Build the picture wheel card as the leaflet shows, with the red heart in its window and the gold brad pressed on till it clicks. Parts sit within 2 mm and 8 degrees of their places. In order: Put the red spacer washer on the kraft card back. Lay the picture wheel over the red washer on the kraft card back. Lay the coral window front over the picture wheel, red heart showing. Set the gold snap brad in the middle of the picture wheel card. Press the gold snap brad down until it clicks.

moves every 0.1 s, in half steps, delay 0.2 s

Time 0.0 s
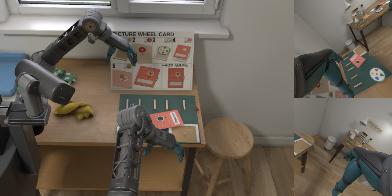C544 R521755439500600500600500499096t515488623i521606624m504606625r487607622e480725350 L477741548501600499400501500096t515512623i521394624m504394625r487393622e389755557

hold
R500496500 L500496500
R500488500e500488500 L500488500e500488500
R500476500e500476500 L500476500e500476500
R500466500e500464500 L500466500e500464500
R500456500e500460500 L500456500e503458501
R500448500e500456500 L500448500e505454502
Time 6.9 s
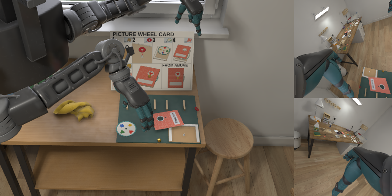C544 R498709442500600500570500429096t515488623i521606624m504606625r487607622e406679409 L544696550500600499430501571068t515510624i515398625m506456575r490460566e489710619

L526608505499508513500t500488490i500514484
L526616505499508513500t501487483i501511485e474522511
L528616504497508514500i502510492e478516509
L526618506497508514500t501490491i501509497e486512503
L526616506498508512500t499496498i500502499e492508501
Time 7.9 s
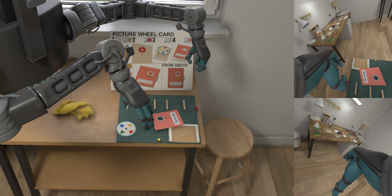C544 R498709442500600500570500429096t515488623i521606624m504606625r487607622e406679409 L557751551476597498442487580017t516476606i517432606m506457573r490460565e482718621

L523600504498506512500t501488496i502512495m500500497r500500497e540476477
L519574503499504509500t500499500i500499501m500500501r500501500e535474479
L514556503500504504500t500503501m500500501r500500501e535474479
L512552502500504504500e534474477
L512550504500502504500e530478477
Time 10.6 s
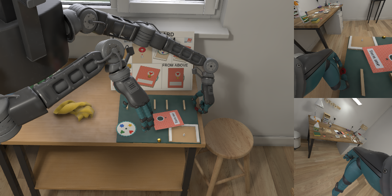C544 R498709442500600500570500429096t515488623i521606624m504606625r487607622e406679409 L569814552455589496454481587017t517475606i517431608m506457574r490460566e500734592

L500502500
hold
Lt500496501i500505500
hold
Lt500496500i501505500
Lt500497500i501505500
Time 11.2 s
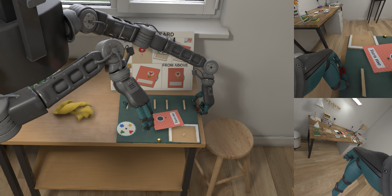C544 R498709442500600500570500429096t515488623i521606624m504606625r487607622e406679409 L569815552455589496454481587014t517474606i517433608m506457574r490460566e500735591

Li501505500
Lt500503500i501505500
Lt500501499i500502499
Lt500497498i500503498m500500498r500500498
Lt500495498i500504497m500500497r500500497
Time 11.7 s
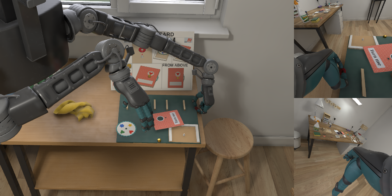C544 R498709442500600500570500429096t515488623i521606624m504606625r487607622e406679409 L569815552455589496454481587009t517472607i518439609m506457574r490460566e500735591

Lt500496499i500504498m500500497
Li501505498m500500497r500500497
Lm500500497r500500497
Lm500500497
Lm500500497r500499498
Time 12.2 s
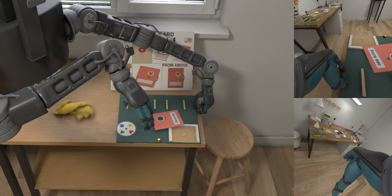C544 R498709442500600500570500429096t515488623i521606624m504606625r487607622e406679409 L569815552455589496454481587008t518471607i518438608m506457570r490460563e500735591

Lr500499498
Li501506497m500499498
L500492500r500499498
L499474498m500499498
L498462494497504499500
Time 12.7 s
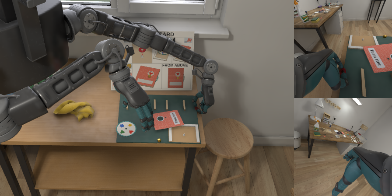C544 R498709442500600500570500429096t515488623i521606624m504606625r487607622e406679409 L569815552455589496454481587008t518471607i518438609m506456566r490459559e500735591

L496458484496510495500t499497497
L483468459495522489500r500500499
L469484430492538480500t499496497m500500499
L459496411488550475500
L455500402486554471500r500499499e495512498
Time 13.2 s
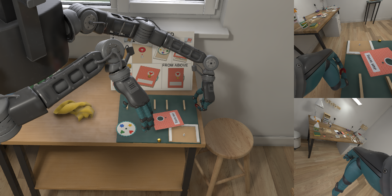C544 R498709442500600500570500429096t515488623i521606624m504606625r487607622e406679409 L567807548459591498461484591009t518471607i518438608m506455564r490458557e499731596

L455500400485556469500
L453498400485556469500i501507497
L455500406487554473500t500496497m500499499
L461504416488548475500
L473510440491534482500
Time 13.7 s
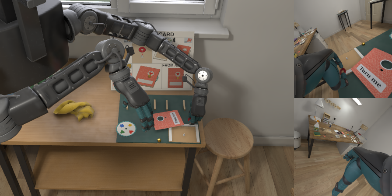C544 R498709442500600500570500429096t515488623i521606624m504606625r487607622e406679409 L556806523485599501506500600009t517470607i518438609m506455564r490457556e498735595

L484520466495520489500
L492522486498508494500
L498512496
hold
hold
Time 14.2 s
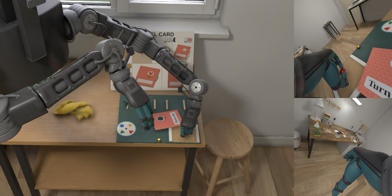C544 R498709442500600500570500429096t515488623i521606624m504606625r487607622e406679409 L550810509500600496534504594009t518470607i518438609m506454563r490457556e497741590

hold
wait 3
L496504502501502502500t499494497i502509496
L494510502502502504500
L496514500502502504500i502510495
L498514501i501509495
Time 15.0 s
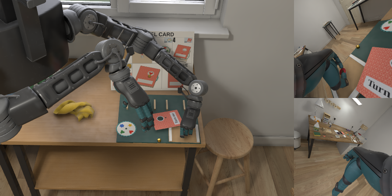C544 R498709442500600500570500429096t515488623i521606624m504606625r487607622e406679409 L550811509499600496534504594009t517470607i518438609m506454563r490457556e497741590

L500512500
L500510500t500495497i501507497
L500506500t500498499i501502499
Lt500501500i501499500
Lt500504501i500497500
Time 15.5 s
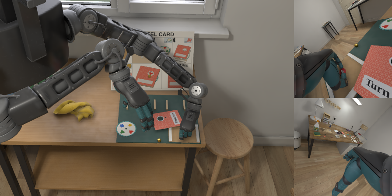C544 R498709442500600500570500429096t515488623i521606624m504606625r487607622e406679409 L550814509498600497535504594009t517470607i518438609m506454563r490457556e497742588

Lt500505500i500495500
Lt500502500i499495500m500501504r500501503
Lt500500499i499497499m500501506r500502506
Li499499499m500500506r500503507
Lm500500506r500502506
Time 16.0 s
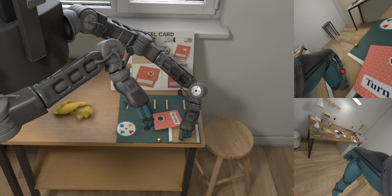C544 R498709442500600500570500429096t515488623i521606624m504606625r487607622e406679409 L550814509498600497534504594015t517474607i518433609m506455565r490457558e497742588

Li500501500m500501505r500501504
Lm500501504
hold
Lm500500501r500500501
L498498501m500500501
L496478500
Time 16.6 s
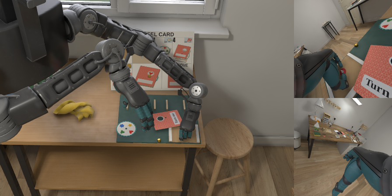C544 R498709442500600500570500429096t515488623i521606624m504606625r487607622e406679409 L550814509498600497534504594014t517474607i517433608m506456573r490460566e497742588

L490458502497504497500t500506500i499494500
L458460508489520489500t500507500i499493500
L421476517482534482500
L391492523474546478500
L380498523470552475500
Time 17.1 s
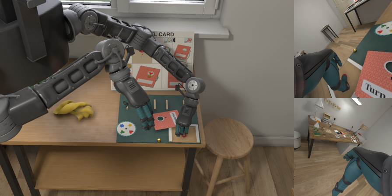C544 R498709442500600500570500429096t515488623i521606624m504606625r487607622e406679409 L544807510503600492543506590022t517479607i517427608m506456574r490460566e496739594

L378500524470554473500
L376502525470554473500
L377504527470554473500e438486554
L381504525470552475500e436490545
L396506521474546478500e441496535
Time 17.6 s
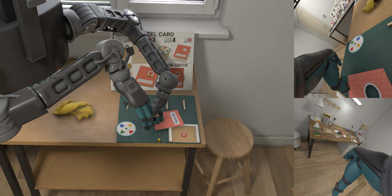C544 R498709442500600500570500429096t515488623i521606624m504606625r487607622e406679409 L509806516517589457584510553024t517480607i516426608m506456574r490460566e478732616

L416510517478538483500e451502522
L448520510487524488500
L474526506493512494500
L492520501
hold
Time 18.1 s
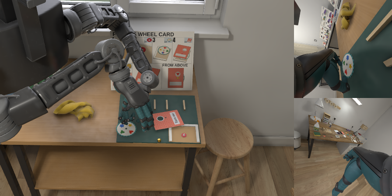C544 R498709442500600500570500429096t515488623i521606624m504606625r487607622e406679409 L491809520514578439596503527024t517480607i516426608m506456574r490460566e468732622

hold
hold
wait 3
L502510499
L502520499500502500500
L502520499
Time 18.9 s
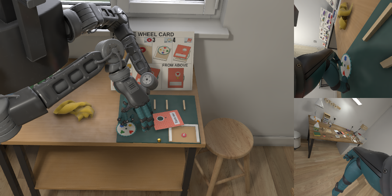C544 R498709442500600500570500429096t515488623i521606624m504606625r487607622e406679409 L490811520514578439597503526024t517480607i516426608m506456574r490460566e467733621

L500514496500500500500
hold
hold
Lt500495500i500505500
hold
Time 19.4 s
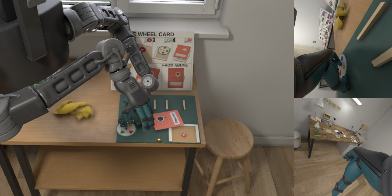C544 R498709442500600500570500429096t515488623i521606624m504606625r487607622e406679409 L491814520513578439597503525024t517480606i516426607m506456574r490460566e467735620

Li501505500
Lt501500500i500505501
Lt500502500
Li501505501
Li501505500
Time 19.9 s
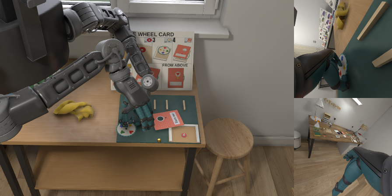C544 R498709442500600500570500429096t515488623i521606624m504606625r487607622e406679409 L491814520513578439597503525019t517478607i517431608m506456574r490460566e467735620

Li501505500
Li501505500
hold
Li501505501
hold
Lt500498499i500501500
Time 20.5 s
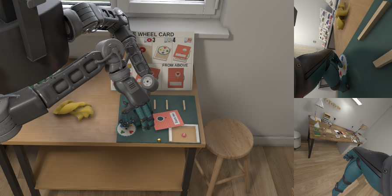C544 R498709442500600500570500429096t515488623i521606624m504606625r487607622e406679409 L490814520513578439597503525018t517479607i518435607m506456574r490460566e467735620

Lt500495499i500503499m500500498r500499498
Lt500494499i500503499m500500497r500500497
Lm500500497r500500497
Lm500500497r500500497
Lt501496499i500504500m500500497r500500497
Lt501496499m500500497r500500497
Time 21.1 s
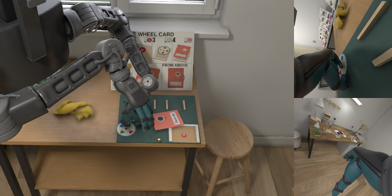C544 R498709442500600500570500429096t515488623i521606624m504606625r487607622e406679409 L491814520514578439597503525012t516474606i518439606m506456571r490460563e467735620

Lm500500497r500500497
Lt501496498i500503500m500500497r500499497
Lt501496498
Lt500500499i499497501m500500501r500500501
Lt499506500i498488502r500501505
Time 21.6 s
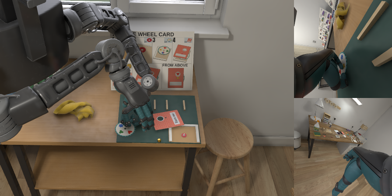C544 R498709442500600500570500429096t515488623i521606624m504606625r487607622e406679409 L491814520514578439597503525006t517471606i519443606m507456567r490459559e467735620

Lt499510501i497482502m500500507r500501506
Lt499509501i497483502r500500506
Li498486502m500500506
Lt500503500i499491501r500500502
Li499493501
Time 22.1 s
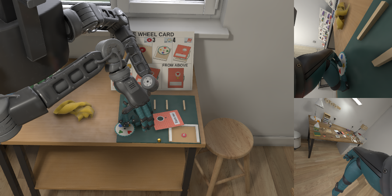C544 R498709442500600500570500429096t515488623i521606624m504606625r487607622e406679409 L491814520513578439597503525020t516478606i517430606m507457572r490460564e467735620

L498500494
L498488494i500498502
L498474494i500500501
L498478496i500504500
Lt500499500i500505499
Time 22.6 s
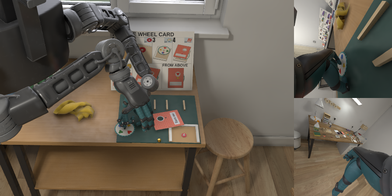C544 R498709442500600500570500429096t515488623i521606624m504606625r487607622e406679409 L491813520513578439597503525028t516481606i516420608m507457575r490460566e467735620

hold
hold
Li500501500
hold
hold
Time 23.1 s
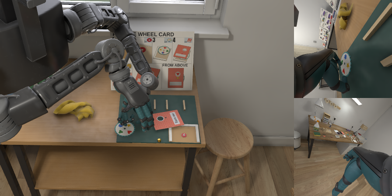C544 R498709442500600500570500429096t515488623i521606624m504606625r487607622e406679409 L490810519514578439597503525024t516480606i516425607m507457575r490460566e467734621

L497508499499500498500
L495514498501500497500
L493516499501500497500
L492514497
L494514496
L498510494500498500500
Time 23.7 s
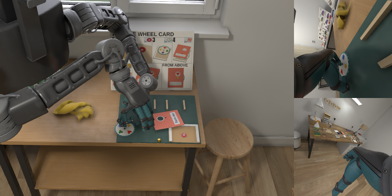C544 R498709442500600500570500429096t515488623i521606624m504606625r487607622e406679409 L490813520515578439597501525024t516480606i516426607m507457575r490460566e467735620

L498506494
hold
Li500500501
Lt501496500i501504501
hold
Li500504501
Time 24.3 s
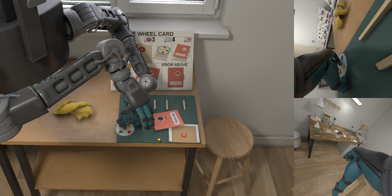C544 R498709442500600500570500429096t515488623i521606624m504606625r487607622e406679409 L490814520515578440597501526024t516480606i516426607m507457575r490460566e466735620

Lt500497500i500505501
Lt500502500
Li501505500
Li501505500
Li501505500
hold
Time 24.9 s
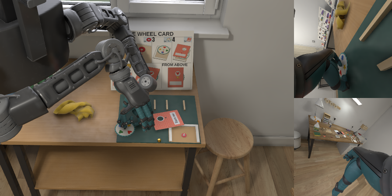C544 R498709442500600500570500429096t515488623i521606624m504606625r487607622e406679409 L489814520515578440597502526020t517478606i517430607m507457575r490460566e466735620

Li501505501
hold
Li501504501
Li500505500
hold
Li501505500
hold
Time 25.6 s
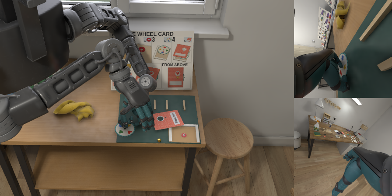C544 R498709442500600500570500429096t515488623i521606624m504606625r487607622e406679409 L489814520515578440597501526017t517479606i518436607m507457575r490460566e466735620

Li500504501
Li500504501
Lt500498499i500501500m500500499
Lt500495499i500502499m500500497r500500498
Lt500494499i500503499r500500497
Lm500500497r500500497
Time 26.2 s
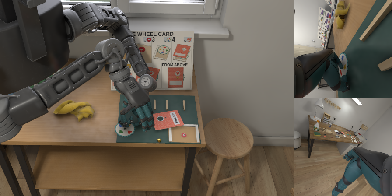C544 R498709442500600500570500429096t515488623i521606624m504606625r487607622e406679409 L489814519515578440597501526015t517478606i518441607m507457574r490460566e466735620

Lt500496499i500503500m500500497r500500497
Lt500496499i500503500m500500497r500500497
Li500503500m500500497r500500497
Lt501496499m500500497r500500497
Li500503500m500500497r500499497
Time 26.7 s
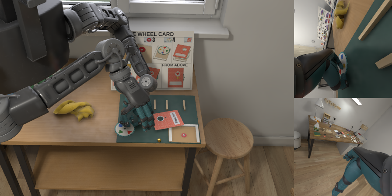C544 R498709442500600500570500429096t515488623i521606624m504606625r487607622e406679409 L490814520516578440597501526008t517472606i519444606m507456569r490460561e467735620

Lt501497499
Lt500501501i499497502m500500501r500500501
Lt499506501i498486502m499499504r500501505
Lt499510501i497480503m499500504r500501506
Lt499509501i497480502r500500506
Lt500507500i498485502m500500502
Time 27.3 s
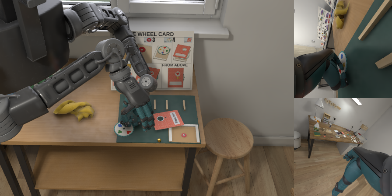C544 R498709442500600500570500429096t515488623i521606624m504606625r487607622e406679409 L490814520515578440597501526006t517471607i519444605m507456568r490460560e467735620

Lt500503499i499489501m500500505
Lt500501499i499492501m500500504r500500501
L496502495
L495490493
L495476493i500499501e506482508
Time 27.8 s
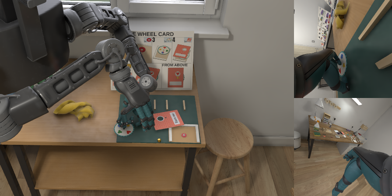C544 R498709442500600500570500429096t515488623i521606624m504606625r487607622e406679409 L490814520515578440597501526027t516481606i516422607m506456574r490460566e467735620

L497480497i500504500
Li501506500
L500498500
hold
L500500500i500501500
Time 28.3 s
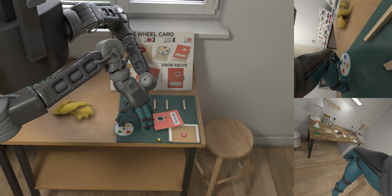C544 R498709442500600500570500429096t515488623i521606624m504606625r487607622e406679409 L489811519515578440597501526026t516481606i516423608m506456574r490460566e467733621

hold
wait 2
L500504500504500500500
L499506498509500501500
L499506498512500502500
L497508499513500501500
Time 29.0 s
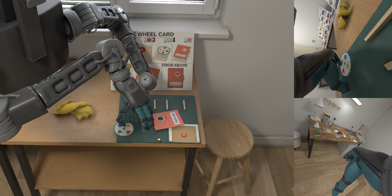C544 R498709442500600500570500429096t515488623i521606624m504606625r487607622e406679409 L489811519515579441597501526025t516481606i516426608m506456574r490460566e468733621

L497508499513500501500
L498508496512500502500
L499508498512500502500
L500508500509500501500
L500508500504500500500
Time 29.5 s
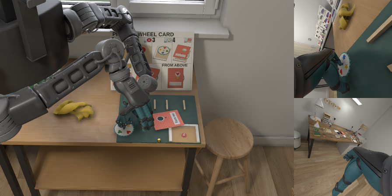C544 R498709442500600500570500429096t515488623i521606624m504606625r487607622e406679409 L489813519514585450597499526025t516481606i516426608m506456574r490460566e473732619

L498508501
L498508501
hold
hold
L500500500502500499500i500499502
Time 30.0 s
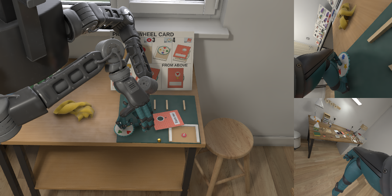C544 R498709442500600500570500429096t515488623i521606624m504606625r487607622e406679409 L489814519514587453597499526025t516481606i517426606m506456574r490460566e475732618

L498496501
L496498500499500503500
L494500496497500503500
L497502497497500503500
L497504499i500500499
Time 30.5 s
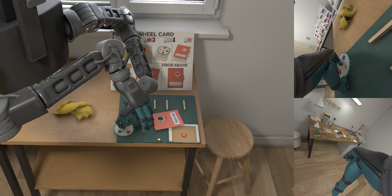C544 R498709442500600500570500429096t515488623i521606624m504606625r487607622e406679409 L488814519513588453597500526025t516481606i517425608m506456574r490460566e475732618

L500506500
L500508500
hold
Li500500501
hold
